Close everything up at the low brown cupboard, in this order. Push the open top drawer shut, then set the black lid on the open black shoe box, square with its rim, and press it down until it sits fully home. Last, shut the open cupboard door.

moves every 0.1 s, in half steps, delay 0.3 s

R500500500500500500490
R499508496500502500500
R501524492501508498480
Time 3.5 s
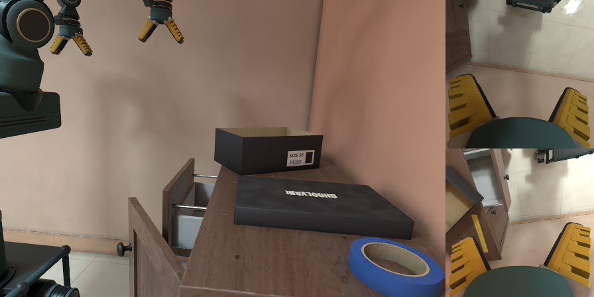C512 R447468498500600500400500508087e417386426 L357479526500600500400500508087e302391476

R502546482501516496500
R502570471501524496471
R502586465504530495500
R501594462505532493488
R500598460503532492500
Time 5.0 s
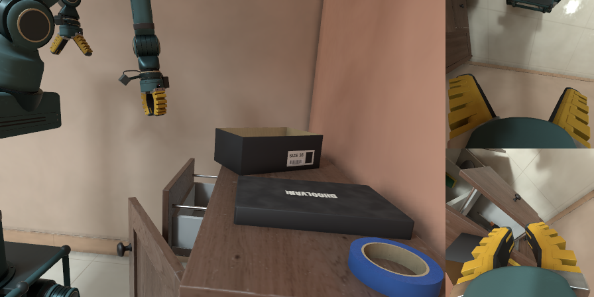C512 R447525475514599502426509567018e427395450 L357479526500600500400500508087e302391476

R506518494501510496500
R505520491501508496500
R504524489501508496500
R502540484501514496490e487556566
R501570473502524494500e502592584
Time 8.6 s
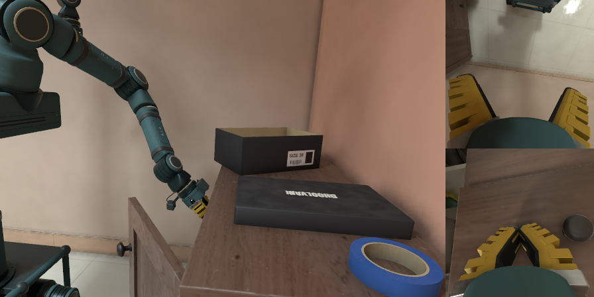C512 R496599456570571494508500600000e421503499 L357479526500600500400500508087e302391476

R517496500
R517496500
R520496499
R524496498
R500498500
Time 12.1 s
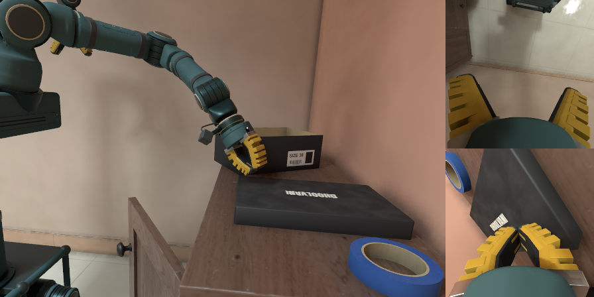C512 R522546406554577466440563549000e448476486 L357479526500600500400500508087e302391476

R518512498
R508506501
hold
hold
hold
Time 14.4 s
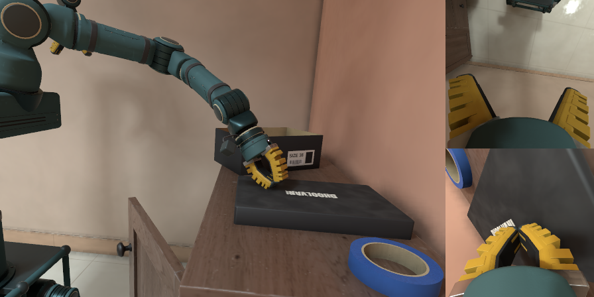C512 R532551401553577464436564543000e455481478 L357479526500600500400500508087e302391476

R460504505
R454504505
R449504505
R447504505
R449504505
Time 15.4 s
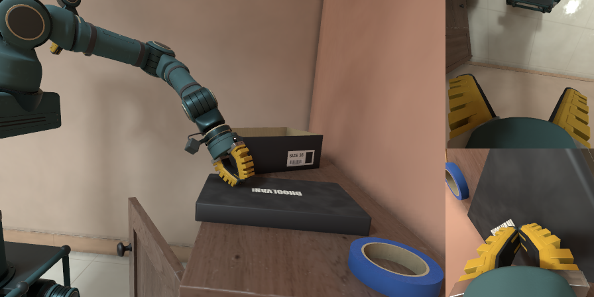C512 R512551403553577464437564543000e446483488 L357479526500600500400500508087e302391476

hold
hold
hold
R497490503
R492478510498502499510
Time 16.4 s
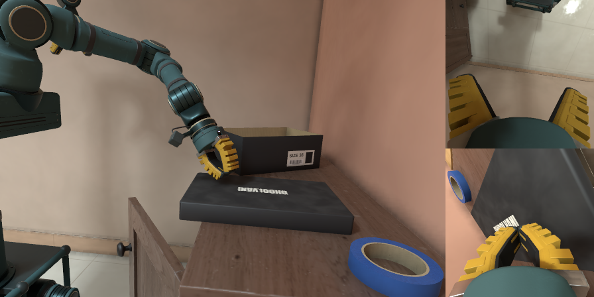C512 R504547405554575462438566543008e440481493 L357479526500600500400500508087e302391476

R457494555479514476505e390524546
R455496556479514476500e394518536
R455496556478514477506e398510529
R457498555478514477500
R461500550478514477511
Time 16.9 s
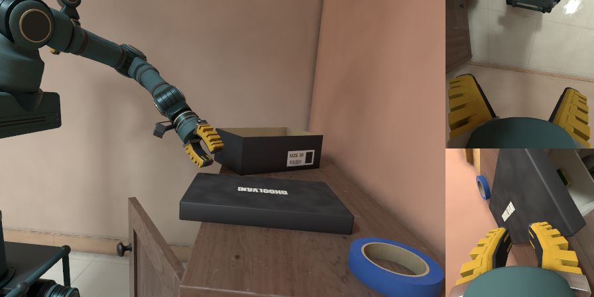C512 R493542419561557445456582536028e414485508 L357479526500600500400500508087e302391476

R468514542476512477500
R478532531476508477506
R488550517476504477500
R494564506476502479500
R501566496478500484500e501580468
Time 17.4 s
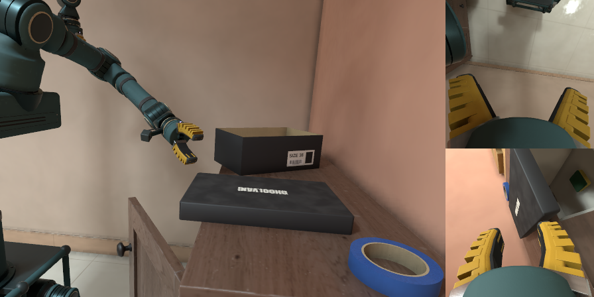C512 R482543433563529428480596522048e391489512 L357479526500600500400500508087e302391476

R505558491485500488500e521554476
R507540492491500490500e523534483
R506522494e516516491
R503510497498500499500e510506495
Re503502499
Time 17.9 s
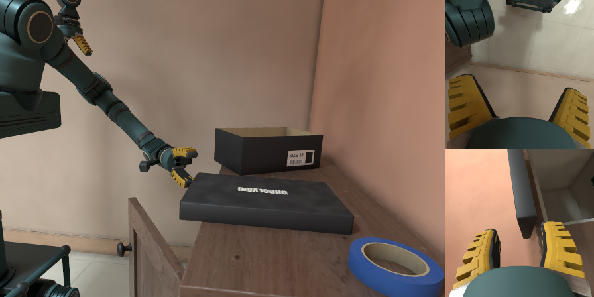C512 R481557435564504424497600503056e387510505 L357479526500600500400500508087e302391476

hold
hold
R505500493
R511500487e515498499
R517498481e528496499
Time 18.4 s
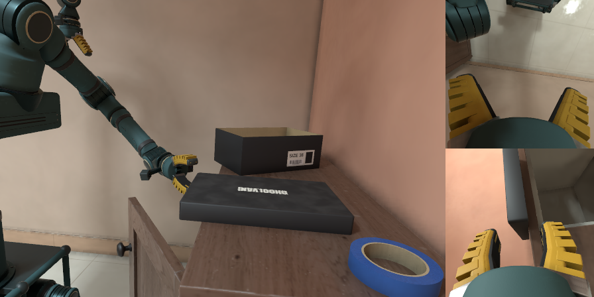C512 R481561434564500423500600500056e390513504 L357479526500600500400500508087e302391476

R522498474e533498497
R524498468500498500500e536502494
R523498470e534500493
R516498478e527500495
R512498485e518500496
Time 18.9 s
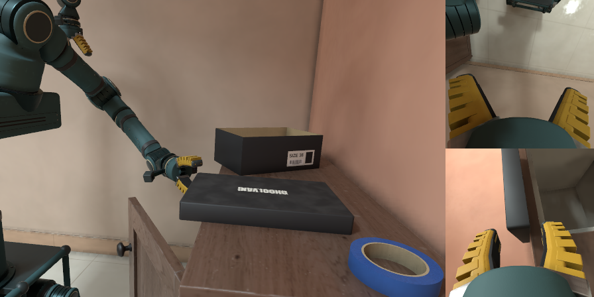C512 R486561429564500423500600500056e395512503 L357479526500600500400500508087e302391476

hold
hold
hold
R500500500500500500460
R500500500500500500460
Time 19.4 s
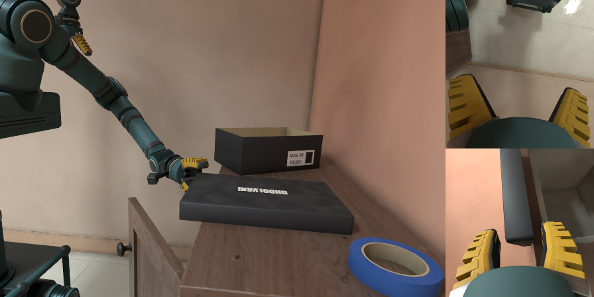C512 R489561424565500424500600500056e401512502 L357479526500600500400500508087e302391475

R500500500500500500460
hold
R500500500500500500460
R500500500500500500490
R500500500500500500490
R500500500500500500490
R500500500500500500490
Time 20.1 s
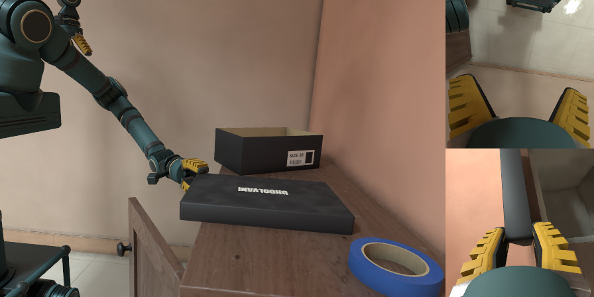C512 R489561424565500424500600500033e401512502 L357479526500600500400500508087e302391476

hold
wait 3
Re510492501
Re524478504
Re536468506
Re541466504
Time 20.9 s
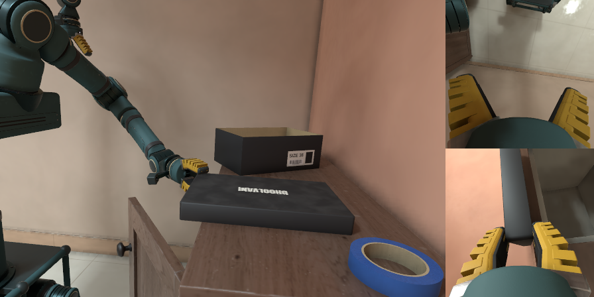C512 R489561424565500424500600500033e401512502 L357479526500600500400500508087e302391476

R501500498e544464503
Re547462500
R501494498e533466501
R500484500
R499462502
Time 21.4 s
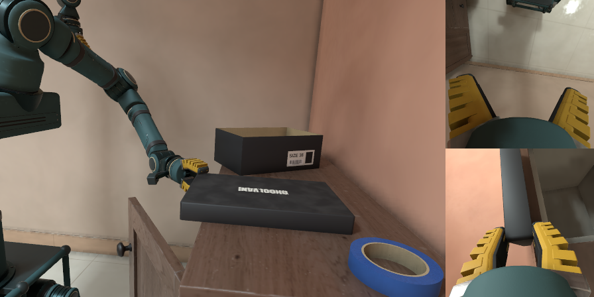C512 R489561424565500424500600500033e410505503 L357479526500600500400500508087e302391476

R501438504
R500418506501498498500
R500404511
R500402523499496497500
R501404534501492498500
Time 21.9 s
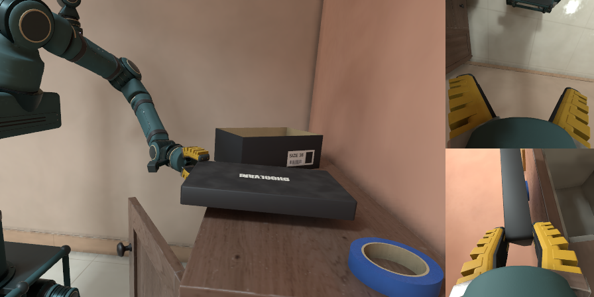C512 R489550425565501424499600500033e413496506 L357479526500600500400500508087e302391476

R500416553501488498500
R502436571501484498500
R503458586501480498500e447454513
R503476599501478496500e448466509
R503492603501476496500e460470505
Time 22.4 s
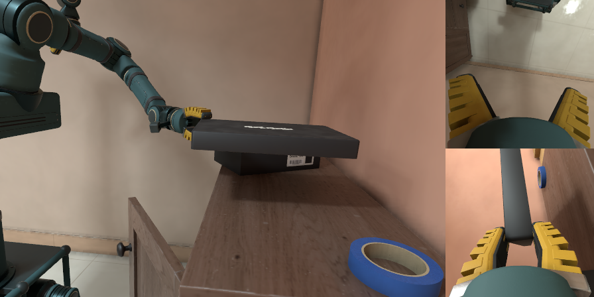C512 R489526435571501430500600502033e402479512 L357479526500600500400500508087e302391476

R503500605501474498500e467472503
R503504605503474499500e474472501
R502504607503474499500e481478500
R503506603503476499500e487478500
R502506601503476497500e487492500
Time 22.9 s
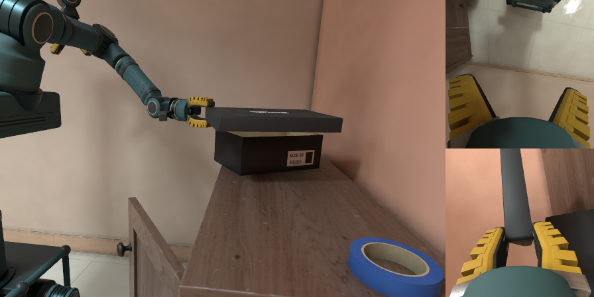C512 R490521463585501448501600504033e389468514 L357479526500600500400500508087e302391476

R502508577501480498500e494496500
R502504554501486498500e498496499
R503502529
R500502511500498500500
hold
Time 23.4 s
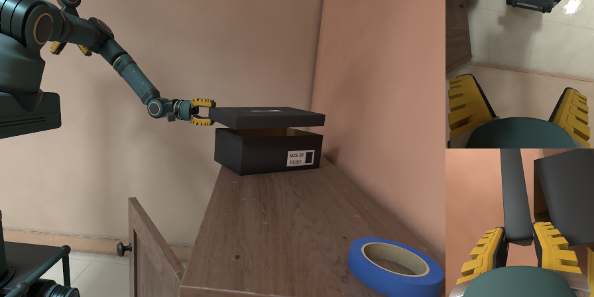C512 R491523487594501466501600506033e386463514 L357479526500600500400500508087e302391476

hold
hold
R499508497503500499500 L487500500
R499518497504498499500 L470500500
R499526497507498498500 L447500500
R496530499509498499500 L425500501
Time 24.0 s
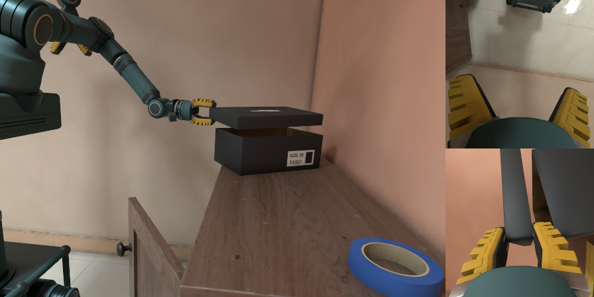C512 R491523490595501468501600506033e386463514 L357479526500600500400500508087e301392475

R495522502 L413500501
R495512507504500499500 L408500501
R494506511501500498500 L413500501
R494506511 L422500500
R496512511492500497500 L439500499
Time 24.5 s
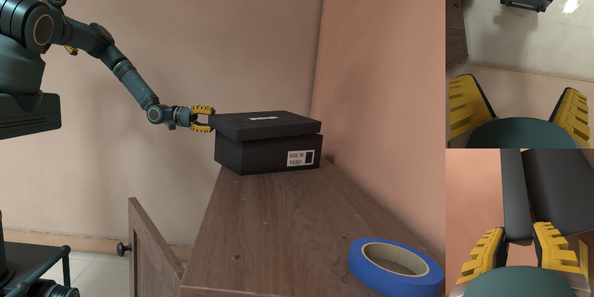C512 R490529490595502469501599512033e386468515 L341479526500600500400500508087e291389471

R499518510489500496500 L462500499
R500524506487500493500 L483500500
R499526504489500494500 L495500502
R499526504494500494500
R499524502500500494500 L500500500
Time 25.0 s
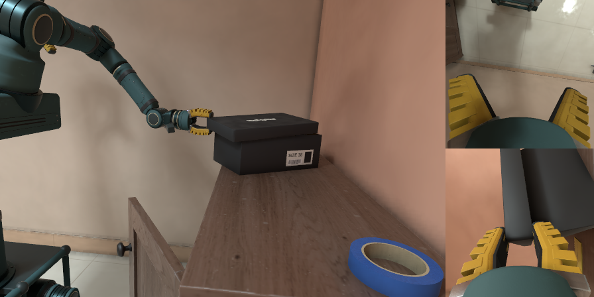C512 R489532492595499469503600508033e386470515 L322479526500600500400500508087e281388466

R500520500502498494500
R498514499502500494500
R498508499
hold
hold
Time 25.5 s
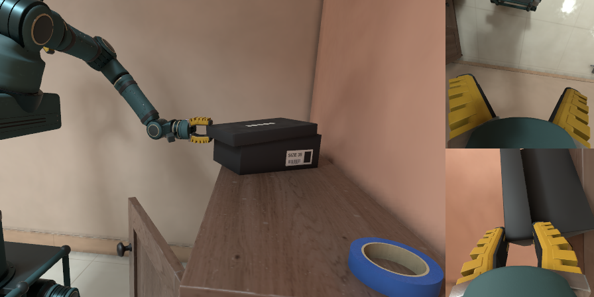C512 R489539493595493469509600504033e388479514 L322479527500600500400500508087e281388466

hold
R500500500500500500531
hold
hold
hold
hold
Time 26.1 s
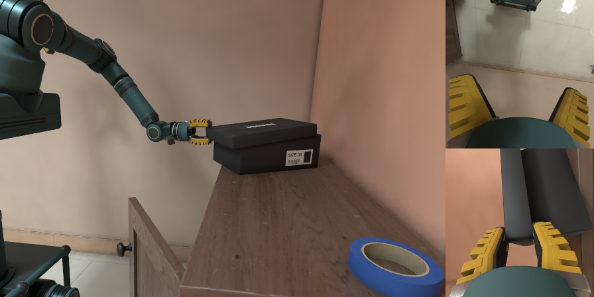C512 R489540493594492468510599504033e388480514 L322479527500600500400500508087e281388466

hold
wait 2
R492500497501498504500
R483498494502498507491
R468498489502498511500
R462498482503496516460
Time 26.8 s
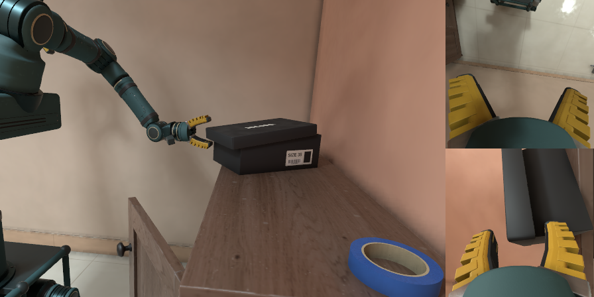C512 R489540493594492468510599504062e388480514 L322479527500600500400500508087e281388466

R473498473503496522460
R490498462503496527460
R506498449506494530477
R519498441505494534500
R527498442504496536500
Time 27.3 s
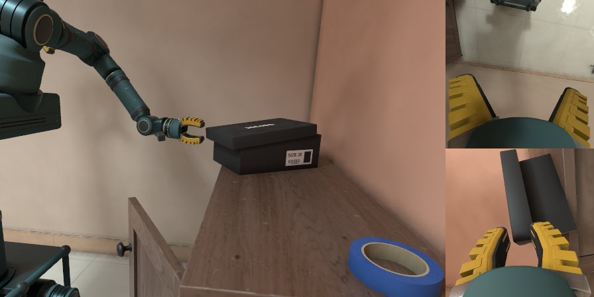C512 R482540489596505471497600507024e381473515 L322479527500600500400500508087e281388466

R533500444504496536500
R538500452505494534500
R538498465504494529500
R535492481503496520500
R529490497502498511500
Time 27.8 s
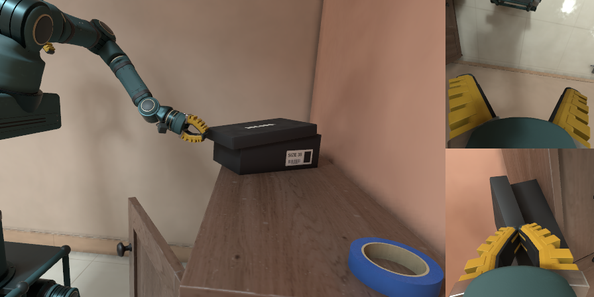C512 R487539474591535477466594510000e390462514 L322479527500600500400500508087e281388466

R527488508e520484490
R528488512e507496498
R525490513e504498499
R523490513e505498498
R523488513e503500499
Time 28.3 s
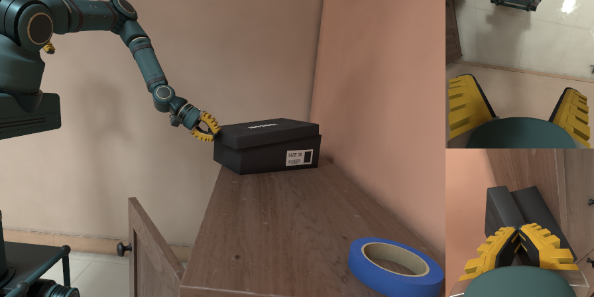C512 R495538469584550480451587512000e409448507 L322479527500600500400500508087e281387466

R523488513
R517492510
R513494507
hold
hold
